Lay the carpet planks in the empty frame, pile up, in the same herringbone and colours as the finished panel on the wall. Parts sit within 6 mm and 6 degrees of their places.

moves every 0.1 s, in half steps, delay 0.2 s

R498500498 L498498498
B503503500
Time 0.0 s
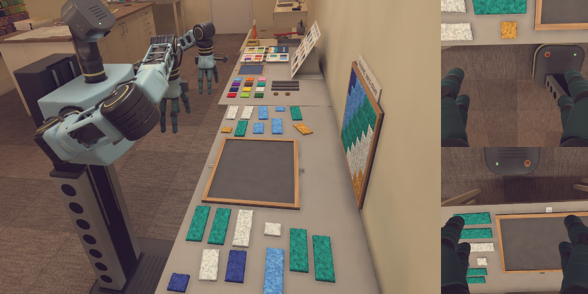C532 R459608467500600500522500598111t519434631i519566631m481566631r481434631e451565392 L480619565500600500479500402112t519566631i519434631m481434631r481566631e422597601

B510510501
B520519503
B530528504
B538535504
B543540505
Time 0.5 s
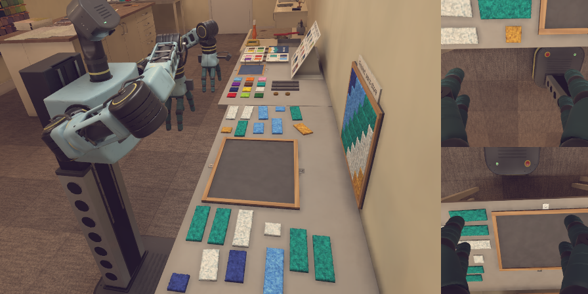C532 R463607470500600500521500598111t519434631i519566631m481566631r481434631e456565396 L484618567500600500479500402112t519566631i519434631m481434631r481566631e427597604

B546543506
B545543506
B542540505
B537534504
B530527503
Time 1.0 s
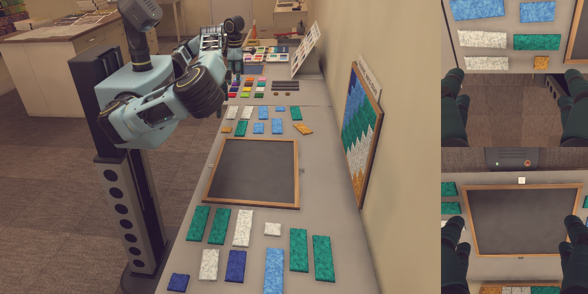C532 R494608490499600500519500598111t519434631i519566631m481566631r481434631e484565413 L513619588499600499481499402112t519566631i519434631m481434631r481566631e451597621

B520519502
R492498494 B510510501
hold
hold
hold
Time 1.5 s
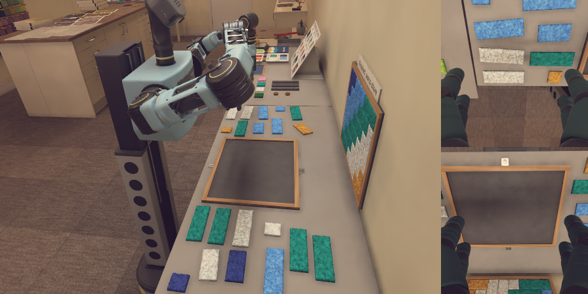C532 R507608499500600500518500598111t519434631i519566631m481566631r481434631e501565423 L526619597499600499482499402112t519566631i519434631m481434631r481566631e466598631

hold
hold
hold
hold
hold
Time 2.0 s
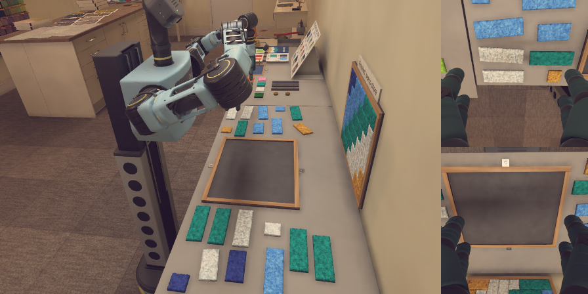C532 R507608499500600500518500598111t519434631i519566631m481566631r481434631e501565423 L525619597500600500482499402112t519566631i519434631m481434631r481566631e466597631

hold
hold
hold
E491497
E475491
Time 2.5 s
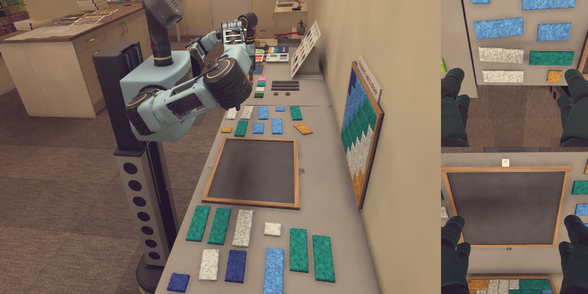C532 R507608499500600500518500598111t519434631i519566631m481566631r481434631e501565423 L525619597500600500482500402112t519566631i519434631m481434631r481566631e466597631

E462487
E466488
hold
hold
hold
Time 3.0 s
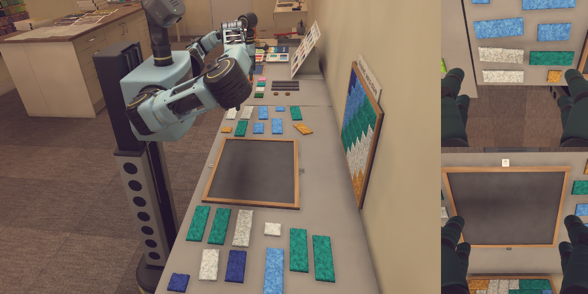C532 R507608499500600500518500598111t519434631i519566631m481566631r481434631e501565423 L525619597500600500482500402112t519566631i519434631m481434631r481566631e466597631

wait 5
L499500496500502500500
L501504496498504500500
L505510493496508499500e508510497
L508514490492512499500e506518499
L510518486492516499500e510522498
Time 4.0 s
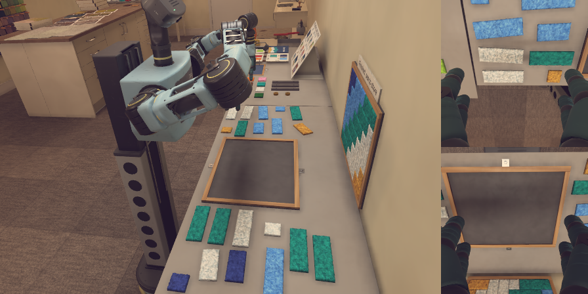C532 R507608499500600500518500598111t519434631i519566631m481566631r481434631e501565423 L525619596500600499481499402112t519566631i519434631m481434631r481566631e466597631

L513522483490520500500e512522498
L516524477489524498500e519524494
L519526472487528498500e523526494
L522530467487532498500e527528493
L526532465487536496500e527524493
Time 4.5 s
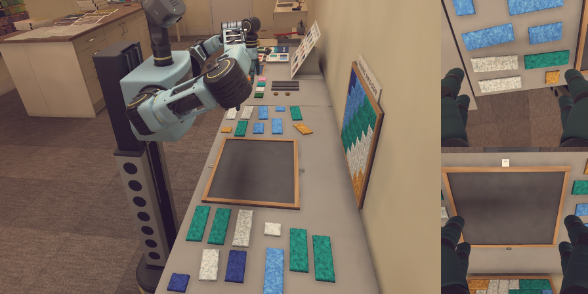C532 R507608499500600500518500598111t519434631i519566631m481566631r481434631e501565423 L528624593499600492468493405112t519566631i519434631m481434631r481566631e468602630

L529532458487538496500e533524492
L528532454487542494500e535522490
L529530450489544494500e542524486
L531530447491546494500e544520486
L531528446492548491500e544514486
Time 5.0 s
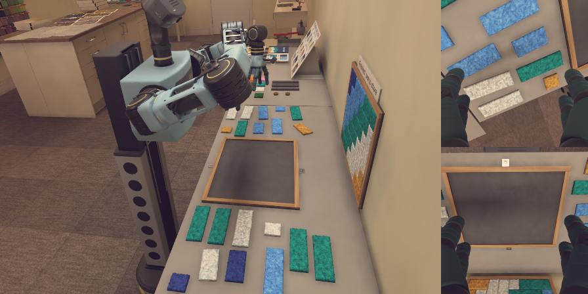C532 R507608499500600500518500598111t519434631i519566631m481566631r481434631e501565423 L534631585497599483443485419112t519566631i519434631m481434631r481566631e475607629

L531528446496550491500e546508485
L527526448498550490500e548504483
L528522452500550490500e548498483
L527522456502550489500e546492483
L523520461504548489500e540486486
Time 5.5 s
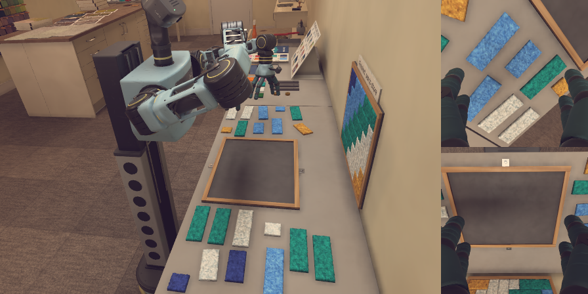C532 R507608499500600500518500598111t519434631i519566631m481566631r481434631e501565423 L542638573495598480417485446112t519566631i519434631m481434631r481566631e485609626

L523520469506544491500e538480487
L520518476508542490500e531478490
L519516484511538492500e529476491
L517514491511536492500e525474491
L515512495511532494500e519476494
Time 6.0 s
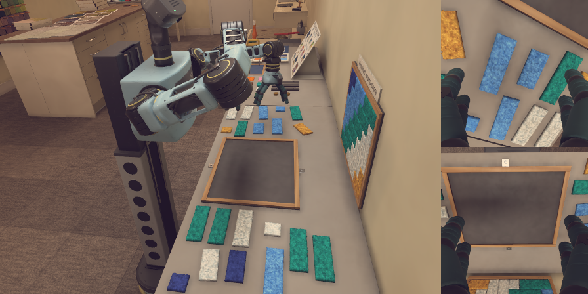C532 R507608499500600500518500598111t519434631i519566631m481566631r481434631e501565423 L548643566496599486402493480112t519566631i519434631m481434631r481566631e494607622

L514510499511528494500e519476492
L513508504509522494500e513476495
L511506504509518496500e511484496
L509504506508516497500e506486499
L505504505506512497500e504488499
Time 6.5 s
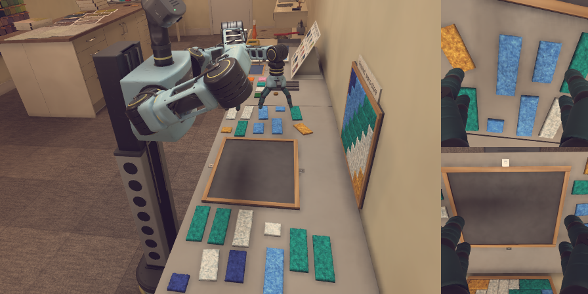C532 R507608499500600500518500598111t519434631i519566631m481566631r481434631e501565423 L552646565498600495400498504112t519566631i519434631m481434631r481566631e499601621

L503502504504508497500
hold
L498498498502502500500
L498498498
hold
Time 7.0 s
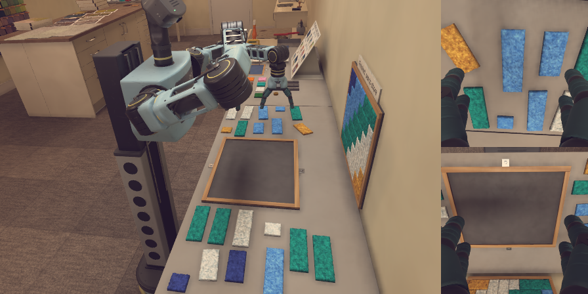C532 R507608499500600500518500598111t519434631i519566631m481566631r481434631e501565423 L554647566500600499401500512112t519566631i519434631m481434631r481566631e500599621

hold
hold
hold
L495498497
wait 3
R494510477500512500500t500504500i500496500m500496500r500504500 L501500494t500495500i500505500m500505500r500495500
R491522451500526500500t500512500i500488500m500488500r500512500 L504504487t500488500i500512500m500512500r500488500
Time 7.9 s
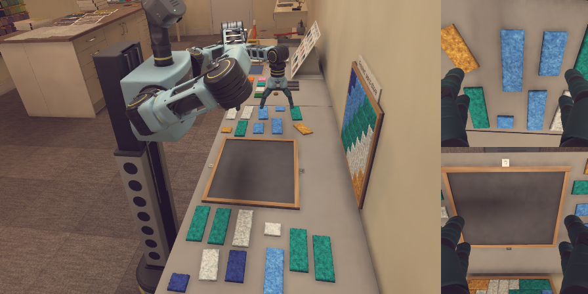C532 R507608499500600500518500598111t519434631i519566631m481566631r481434631e501565423 L553647566500600500401500512112t519566631i519434631m481434631r481566631e500599621

R487538419500538500500 L506508479t500488500i500512500m500512500r500488500
R485548397500544500500t500511500i500489500m500489500r500511500 L507510474t500489500i500511500m500511500r500489500
R487554384500546500500t500511499i500490499m500490499r500510499 L511510472t500489500i500511500m500511500r500489500
R488556382500546500500t500511500i500489500m500489500r500511500e430540397 L511512473t500489500i500511500m500511500r500489500
R493556383498546500500t500511500i500489500m500489500r500511500e419538401 L511512472t500489500i500511500m500511500r500489500
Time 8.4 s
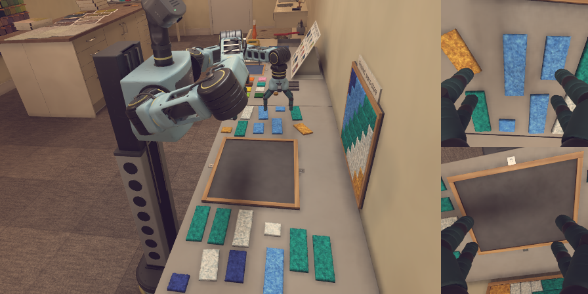C532 R505613487500600500537500593092t519446631i519554632m481554632r481446632e496569411 L555649563500600500401500512091t519553631i519446631m481446631r481554631e502600619

R497556383498548500500t500512500i500488500m500488500r500512500 L511512473t500489500i500511500m500511500r500489500
R501556382498548500500t500506500i500489500m500489500r500511500 L511512472t500495500i500511500m500511500r500489500
R503558382498546500500t500505500i500496500m500496500r500504500 L511512472t500496500i500504500m500504500r500496500
R504558381498546500500t500503500i500495500m500495500r500505500 L511514472t500496500i500505500m500505500r500495500
R503556382498546500500t500504499i500496499m500496499r500504499 L511514473i500503499m500503499r500497499
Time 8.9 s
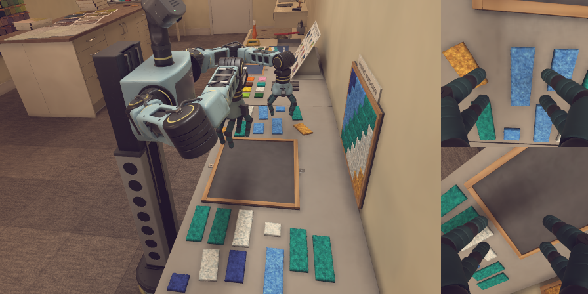C532 R504625463500600501565499576062t519462631i519541631m481541631r481459631e477578389 L557651558500600500401500512063t519538631i519459631m481459631r481541631e507602615

R499556382498548500500t500502500i500497500m500497500r500503500 L511514473t500495499i500507499m500507499r500493499
R491556384498548500500t500504499i500495499m500495499r500505499 L512512475t500498500i500503500m500503500r500497500
R479556384498548500500t500500501i500499500m500499500r500501500 L511512473t500501500i500500501m500500501r500500501
R467556386498546500500t500499500i500501500m500501500r500499500 L511512473i500498500m500498500r500502500
R455556390498546500500i500502500m500502500r500498500 L509512474t500501500
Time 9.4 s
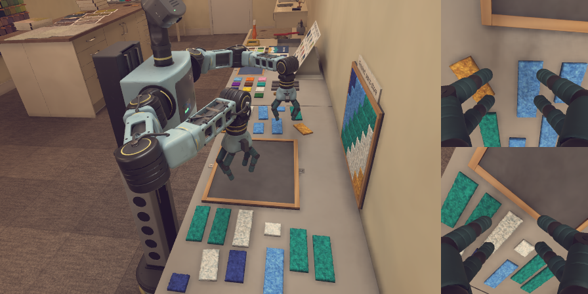C532 R505639435500600501590500544051t519467631i519534631m481534631r481466631e453589378 L561655551500600500401500512049t519533631i519468631m481468631r481532631e512604610

R446558396498546500500t500499500i500501500m500501500 L511512473
R435558402496548501500e381518526 L511512473
R428554410496546501500e386514533 L512512475
R433546425498544500500e405514536 L508510478
R445536443498538500500 L507508484
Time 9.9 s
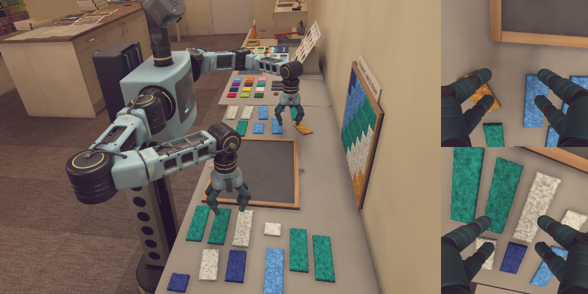C532 R495652411500600501600500510052t519466631i519534631m481534631r481466631e425594380 L564658545500600500401500512052t519534631i519466631m481466631r481534631e516607605

R466522468498526500500 L504506491
R483510487
hold
hold
hold
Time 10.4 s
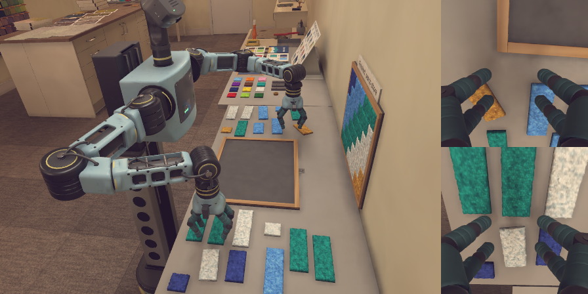C532 R485660399500600500599500485052t519466631i519534631m481534631r481466631e410596386 L565660541500600500401500512052t519534631i519466631m481466631r481534631e518608602

hold
hold
R496498503 L498500502
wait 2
L498498502
hold
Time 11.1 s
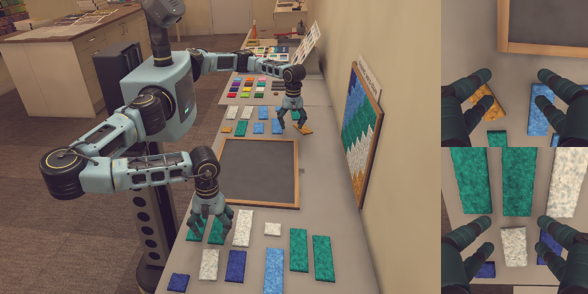C532 R484660399500600500599500485052t519466631i519534631m481534631r481466631e409596386 L565660542500600500401500512052t519534631i519466631m481466631r481534631e518608602

hold
B497503500
B490513500
B481526500
B473536500
B470540500
B471538500
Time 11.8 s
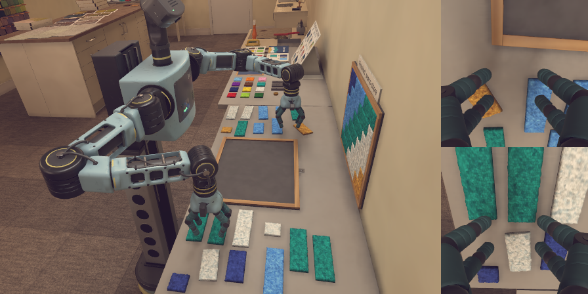C532 R482660404500600501599501485052t519466631i519534631m481534631r481466631e406596392 L563660546500600501401500513052t519534631i519466631m481466631r481534631e515607608

B478529500
B488516500
hold
hold
hold
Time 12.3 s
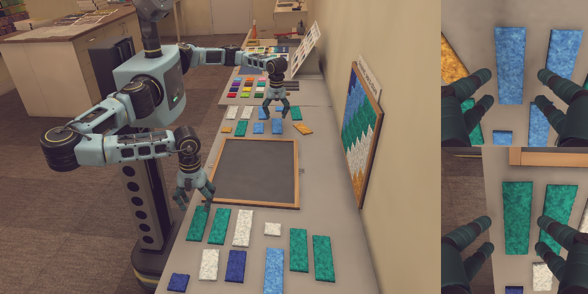C532 R471659425500600499599500485052t519466631i519534631m481534631r481466631e397596411 L553659568500600500401500512052t519534631i519466631m481466631r481534631e506608626

hold
hold
hold
hold
hold
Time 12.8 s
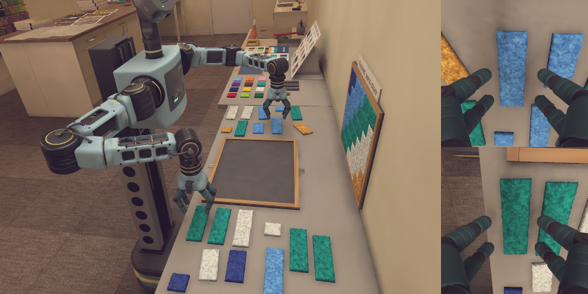C532 R472660423500600500599500485052t519466631i519534631m481534631r481466631e397596410 L553660566500600500401500512052t519534631i519466631m481466631r481534631e506608626

hold
hold
hold
R498502500
R500506498
R501510496
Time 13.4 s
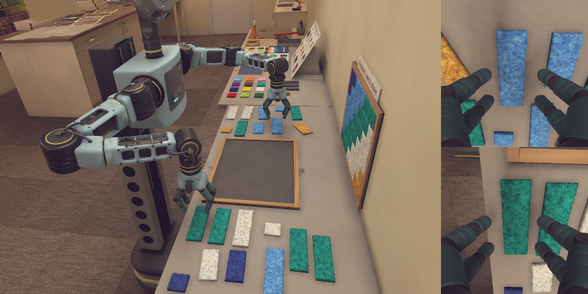C532 R472660424500600500599500485052t519466631i519534631m481534631r481466631e397596410 L553660566500600500401500512052t519534631i519466631m481466631r481534631e506608626

R501510496
R501510496
R501510496
R501512494
R499512496
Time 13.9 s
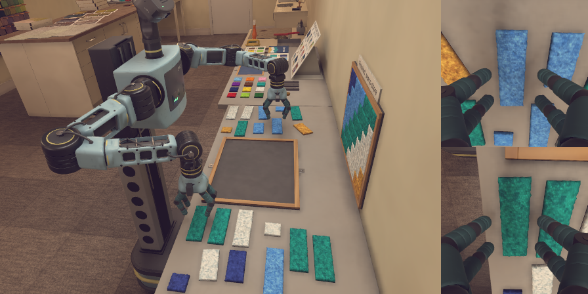C532 R472662423500600500599500485052t519466631i519534631m481534631r481466631e398596410 L553660566500600500401500512052t519534631i519466631m481466631r481534631e506608626

R498512498
R498512500
R498512500
R498512500
R498512500
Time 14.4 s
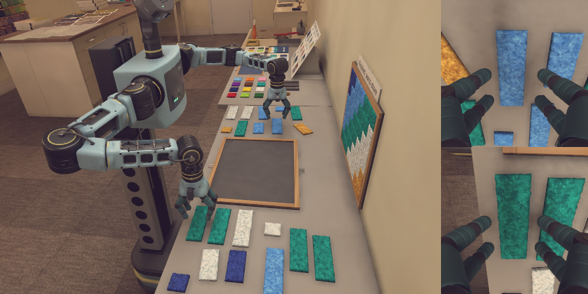C532 R473665422500600500599500485052t519466631i519534631m481534631r481466631e399596410 L553660566500600500401500512052t519534631i519466631m481466631r481534631e506608626

R498512502
R498512502
R498512502
R498512500
R498512500
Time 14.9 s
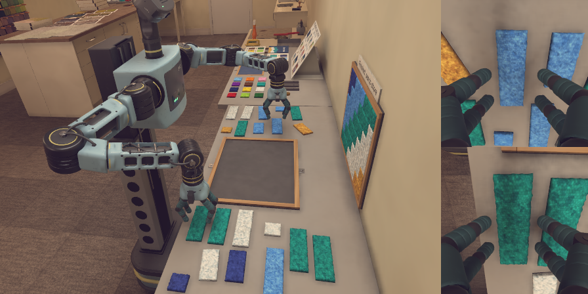C532 R473668422500600500599500485052t519466631i519534631m481534631r481466631e399595409 L553660566500600500401500512052t519534631i519466631m481466631r481534631e506608626

R498514500
R498512500
R500512502
R500512502
R498512502
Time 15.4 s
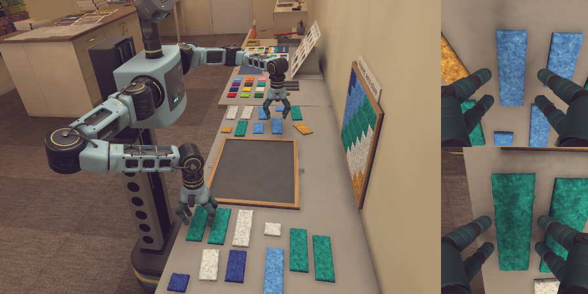C532 R473671422500600500599500485052t519466631i519534631m481534631r481466631e400595409 L553660566500600500401500512052t519534631i519466631m481466631r481534631e506608626

R498512500
R498512500
R498498500
hold
hold
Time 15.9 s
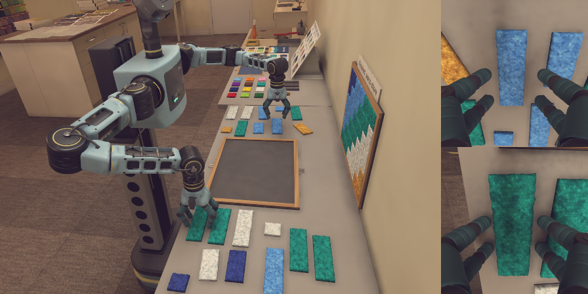C532 R473673422500600500599500485052t519466631i519534631m481534631r481466631e401595408 L553660566500600500401500512052t519534631i519466631m481466631r481534631e506607626

hold
hold
hold
Rt500505500i500495500m500495500r500505500
hold
Rt500505500
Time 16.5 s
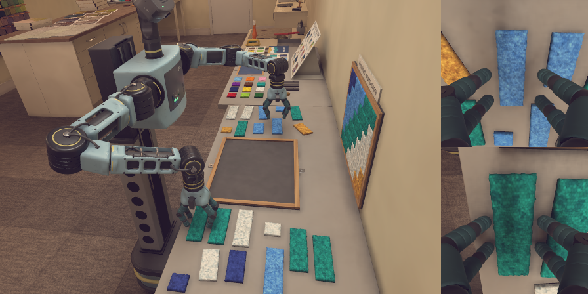C532 R473673422500600500599500485052t519466631i519534631m481534631r481466631e401595408 L553660566500600500401500512052t519534631i519466631m481466631r481534631e506608626

Rt500502500
Rt500504499i500493499m500494499r500506499
hold
R498494502t500505499i500493499m500493499r500507499
R498476502i500493499
R503458508
R515450526
R533452549
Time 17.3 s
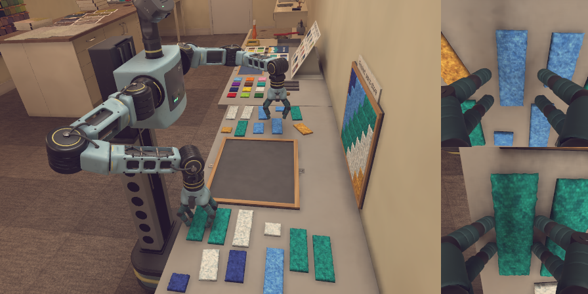C532 R473672422500600500599500485043t519470631i519530631m481530631r481470631e401595409 L553660566500600500401500512052t519534631i519466631m481466631r481534631e506608626

R553460576 L500500502
R565468596500502500500
R565482610
R558492617 L500500502
R547498623
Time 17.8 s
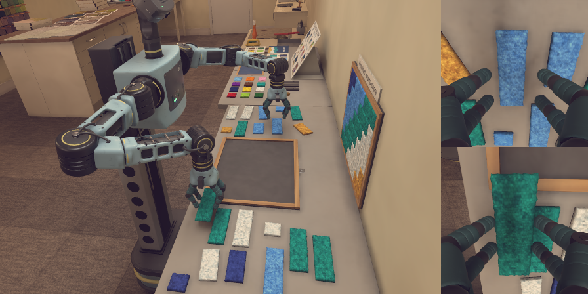C532 R480662431500600500599500485043t519471631i519530631m481530631r481470631e412595404 L553660566500600500401500512052t519534631i519466631m481466631r481534631e506608626

R535498626e641494504
R524500630
R514500632
R506500633502502500500
R502498632e633498559 L500500500
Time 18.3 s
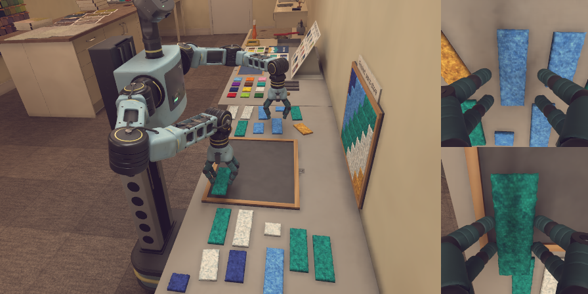C532 R492661460500600499599500484043t519471631i519530631m481530631r481470631e443594403 L554660566500600500401500512052t519534631i519466631m481466631r481534631e506607626

R502500632
R504500631
R508500633 L498500502
R512500632
R516502631e587512616
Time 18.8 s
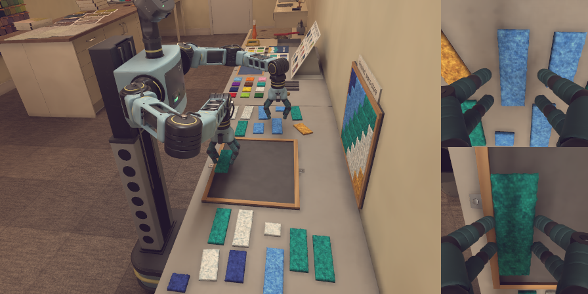C532 R493661487499600499599500483043t519471631i519530631m481530631r481470631e474594418 L554660566500600500401500512052t519534631i519466631m481466631r481534631e506607626

R517508625e572510615
R516518607502502500500
R513524579 L500498498
R508516545 L500496498
R503508518504500497500
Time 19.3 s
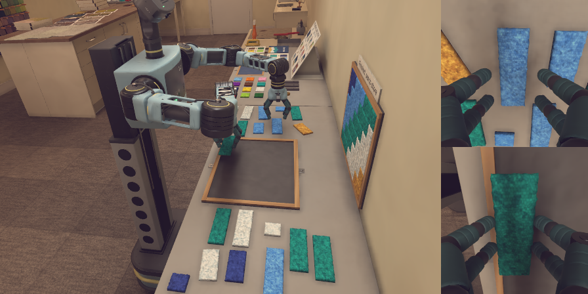C532 R497662518499600499598501483043t519471631i519530631m481530631r481470631e493597443 L554660567500600500401500512052t519534631i519466631m481466631r481534631e506608626

R500502502
hold
hold
hold
hold
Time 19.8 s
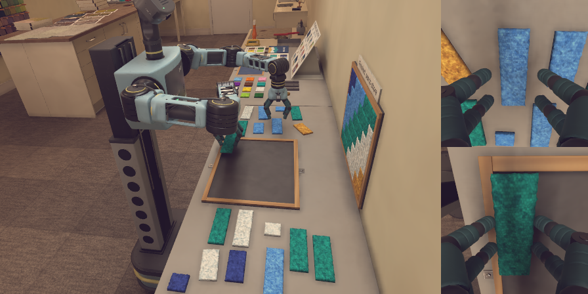C532 R498665524500600500598500482043t519471631i519530631m481530631r481470631e495598448 L554660567500600500401500512052t519534631i519466631m481466631r481534631e506608626

R497500496
L497498496
R497500496
hold
hold
R499510496501500508500 L498518502
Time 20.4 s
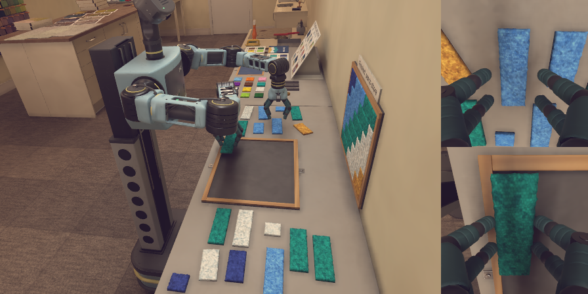C532 R498665524500600500598500482043t519471631i519530631m481530631r481470631e495599448 L554660567500600500401500512052t519534631i519466631m481466631r481534631e506608626

R501520494503502514500 L501536506
R501526496503502514500 L501550508
R500526498502500510500 L501550506
R498518500501500504500 L498544502
R498510500 L496532501
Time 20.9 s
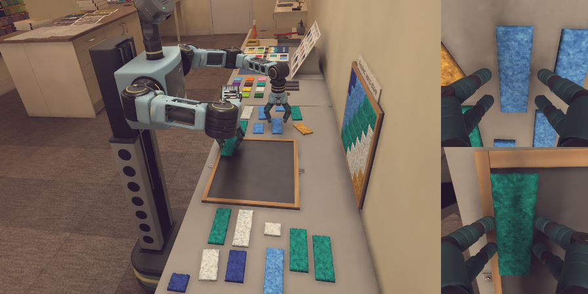C532 R499668523493600501598507481043t519471631i519530631m481530631r481470631e494601447 L555667568500600500401500512052t519534631i519466631m481466631r481534631e506610626

R498504502 L498520500
R499500504 L498510500
L498504498
R498498502
L498500498
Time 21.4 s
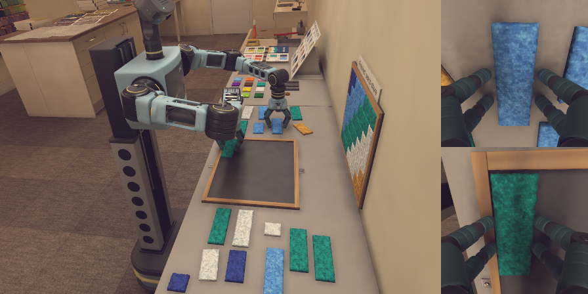C532 R499670524492600501598508481043t519471631i519530631m481530631r481470631e494603448 L555673568500600500401500512052t519534631i519466631m481466631r481534631e505613626

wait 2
Rt500502500i500496500m500497500r500503500 Lt500495500i500505500m500505500r500495500
Rt500501500i500501500m500501500r500501500
Rt500498500i500502500m500502500r500498500 Lt500495500
Rt500496500i500503500m500503500r500497500 Lt500498500
Rr500497500 Lt500495499i500507499m500507499r500493499
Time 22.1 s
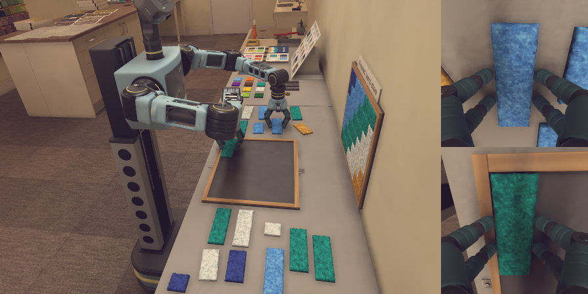C532 R499670524492600501598508481044t519470631i519531631m481531631r481470631e494603448 L555673568500600500401500512046t519531631i519469631m481469631r481531631e505613626

Ri500502500m500502500
Li500507499m500507499r500493499
Rr500499500
R494500499m500501500 L498488498
R488500500 L498470498
R488500500 L495454495500508500500
R492498499 L490448490500518500500
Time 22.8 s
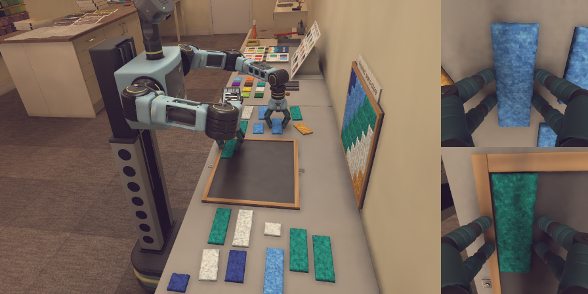C532 R499670524492600501598508481051t519466631i519533631m481533631r481467631e494603448 L555673568500600500401500512043t519530631i519470631m481470631r481530631e505613626

R498488498 L484452481500528500500
R500470498 L476460472500536500500
R503456485 L471472467500540500500
R507450462 L469486465500542500500
R516460432500500498500 L469494465500540500500
